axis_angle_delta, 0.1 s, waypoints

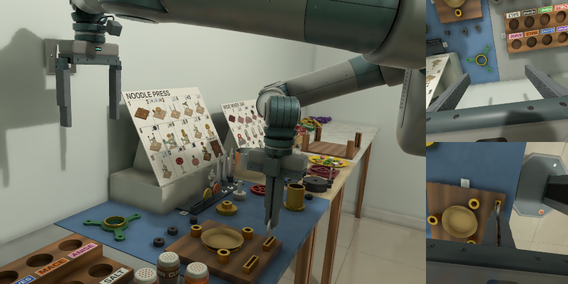R 365 46 90, 0 0 -100, -100 4 0, 4. L 753 227 312, 0 0 -100, 4 100 0, 128. Base. Camera 151 808 449, 44 -87 -22, -89 -46 5

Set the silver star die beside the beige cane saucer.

right position: 0.0 0.0 -1.1; rotation: 0.62 0.10 -0.78 0.6; gripper: 0.0
left position: 0.0 -0.1 0.0; rotation: 1.00 0.01 0.07 0.1
base: -0.1 0.0 0.0
